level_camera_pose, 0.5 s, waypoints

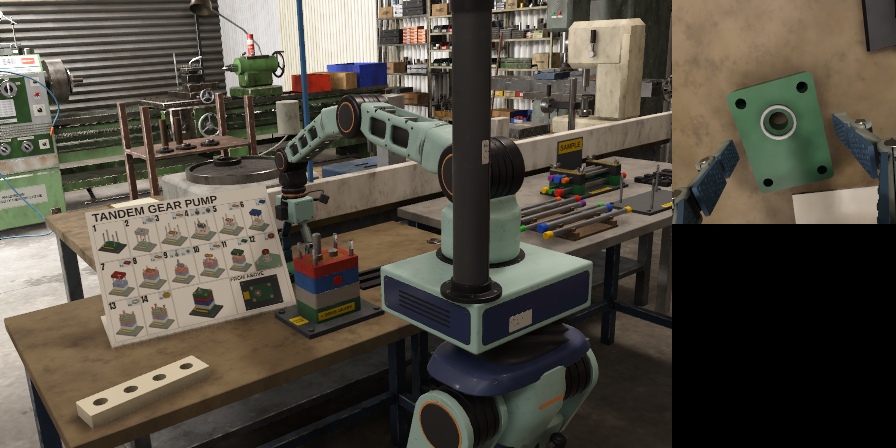R -129 575 1656, 0 100 0, 56 0 -83, 106. Base. Camera 608, -1 27 96, 100 5 0
R468644664500600500556500417106 B500500500

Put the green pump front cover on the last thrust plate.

R468647664500600500556500417106
